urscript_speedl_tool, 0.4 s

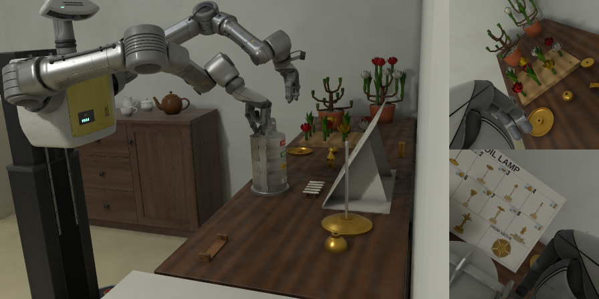R 93 304 1382, 3 100 3, 91 -2 -41, 0, tips 17 39 134, 17 59 136, 7 48 68, -11 42 66. L 238 252 1683, 0 100 0, -39 0 -92, 39, tips 14 -23 134, 25 -79 135, 7 -79 135, -11 -80 131. Base. Camera 531, -2 25 97, 100 7 0

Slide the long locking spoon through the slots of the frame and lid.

speedl(in_tool([0.023, -0.002, 0.000, 0.00, 0.00, 0.00]), a=5) # right
rq_move(255) # right
set_thumb([0.000, 0.000, 0.000]) # right
set_index([0.000, 0.000, 0.000]) # right
set_middle([0.000, 0.000, 0.000]) # right
set_ring([0.000, 0.000, 0.000]) # right
speedl(in_tool([0.000, 0.000, 0.000, 0.00, 0.00, 0.00]), a=5) # left
rq_move(158) # left
set_thumb([0.000, 0.000, 0.000]) # left
set_index([0.000, 0.000, 0.000]) # left
set_middle([0.000, 0.000, 0.000]) # left
set_ring([0.000, 0.000, 0.000]) # left
set_base([0.000, 0.000, 0.000])
